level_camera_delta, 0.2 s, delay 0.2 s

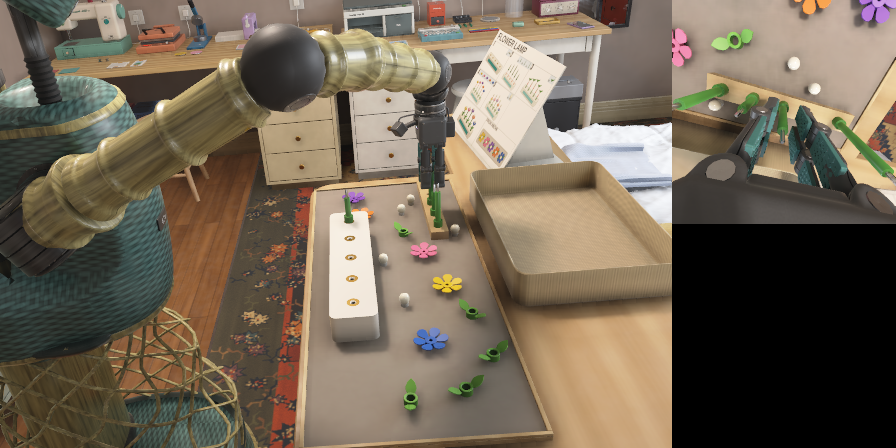R 157 579 1213, 0 100 0, 0 0 100, 25. Base. Camera 673, -4 49 87, 100 9 0

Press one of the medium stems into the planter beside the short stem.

R500500500500500500475 B500500500
